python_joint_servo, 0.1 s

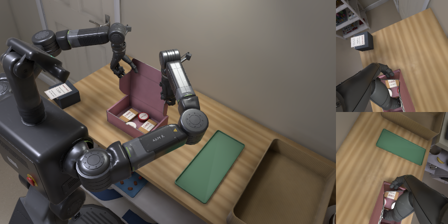R joints 95 27 -79 81 87 -100 160, 545 -94 1095, 23 58 -78, -16 -77 -62, 66, tips 17 7 124, 24 85 125, 6 91 126, -10 40 66, -21 39 60. L joints 96 31 -80 84 89 -100 160, 541 120 1095, 25 -57 -78, 19 -76 62, 65, tips 18 -7 124, 24 -85 125, 6 -90 125, -10 -40 66, -22 -39 59. Torso joints 338. Base. Camera -251 -589 1893, 62 36 -70, 58 -81 9
right.servo_j([1.653, 0.466, -1.379, 1.417, 1.526, -1.748, 2.788])
right.gripper.move(0.066)
right.move_thumb(0.017, 0.007, 0.124)
right.move_index(0.024, 0.085, 0.125)
right.move_middle(0.006, 0.091, 0.126)
right.move_ring(-0.010, 0.040, 0.066)
right.move_little(-0.021, 0.039, 0.060)
left.servo_j([1.670, 0.533, -1.405, 1.459, 1.550, -1.738, 2.800])
left.gripper.move(0.065)
left.move_thumb(0.018, -0.007, 0.124)
left.move_index(0.024, -0.085, 0.125)
left.move_middle(0.006, -0.090, 0.125)
left.move_ring(-0.010, -0.040, 0.066)
left.move_little(-0.022, -0.039, 0.059)
torso.move(0.338)
base.move(0.000, 0.000, 0.000)

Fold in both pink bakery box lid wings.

right.servo_j([1.579, 0.592, -1.274, 1.501, 1.612, -1.588, 2.715])
right.gripper.move(0.050)
right.move_thumb(0.016, 0.018, 0.124)
right.move_index(0.023, 0.080, 0.125)
right.move_middle(0.006, 0.085, 0.125)
right.move_ring(-0.010, 0.040, 0.063)
right.move_little(-0.020, 0.039, 0.057)
left.servo_j([1.592, 0.661, -1.293, 1.545, 1.623, -1.578, 2.726])
left.gripper.move(0.061)
left.move_thumb(0.016, -0.008, 0.124)
left.move_middle(0.006, -0.082, 0.125)
left.move_little(-0.021, -0.040, 0.060)
